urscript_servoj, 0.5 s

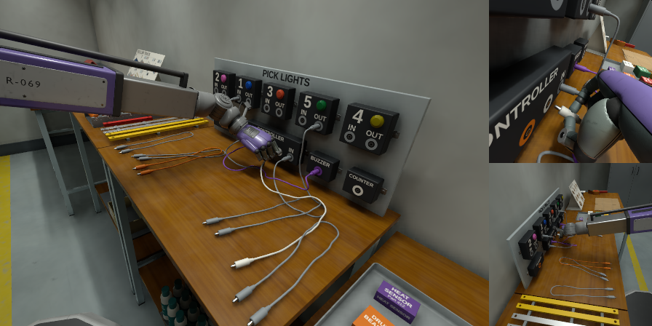R joints 3 76 169 -57 -60 119, 782 -175 44, 45 -19 -87, -2 -98 21, 0, tips 18 38 104, 19 57 103, 7 33 70, -8 28 64, -17 31 56. Torso joints 693. Base. Camera 232 -633 390, 61 65 -46, 75 -66 6
servoj([0.0466, 1.3331, 0.169, -0.9988, -1.0416, 2.0685])
rq_move(255)
set_thumb([0.018, 0.038, 0.104])
set_index([0.019, 0.057, 0.103])
set_middle([0.007, 0.033, 0.070])
set_ring([-0.008, 0.028, 0.064])
set_little([-0.017, 0.031, 0.056])
set_torso([0.693])
set_base([0.000, 0.000, 0.0000])

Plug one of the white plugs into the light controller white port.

servoj([0.0467, 1.3371, 0.181, -0.9970, -1.0435, 2.0649])
set_thumb([0.022, 0.064, 0.078])
set_index([0.024, 0.036, 0.088])
set_ring([-0.008, 0.028, 0.062])
set_little([-0.016, 0.031, 0.057])
set_base([0.000, 0.000, 0.0002])
